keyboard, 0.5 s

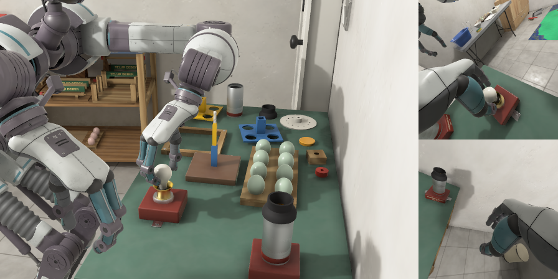R -183 426 554, 0 100 0, 86 0 -50, 56, tips 21 20 153, 30 96 155, 6 96 155. L -107 544 927, 0 100 -1, 61 0 79, 53, tips 22 -21 153, 29 -95 155, 6 -95 155. Camera 660, 0 45 89, 100 -1 0

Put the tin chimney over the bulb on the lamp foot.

R> x1 L> d4 r66 w17 q1 z17 thumb -1 8 0 index 0 -8 0 middle 0 -8 0
